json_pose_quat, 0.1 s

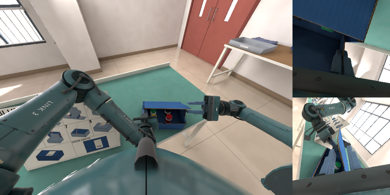R 399 -201 203, 1 100 1, 64 -2 77, 28. L 434 6 117, 93 2 -36, -7 99 -11, 2. Base. Head 0 46. Camera 110 0 566, 70 0 -72, 0 -100 0
{"right": {"position": [0.399, -0.201, 0.203], "rotation": [0.238, -0.245, -0.660, -0.670], "gripper": 0.028}, "left": {"position": [0.434, 0.006, 0.117], "rotation": [0.566, -0.058, 0.822, -0.025], "gripper": 0.002}, "base": [0.000, 0.000, 0.000], "head": [0.000, 0.801]}

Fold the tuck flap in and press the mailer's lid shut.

{"right": {"position": [0.398, -0.201, 0.202], "rotation": [0.238, -0.244, -0.660, -0.670]}, "left": {"position": [0.435, 0.006, 0.117], "rotation": [0.568, -0.059, 0.820, -0.026], "gripper": 0.000}}
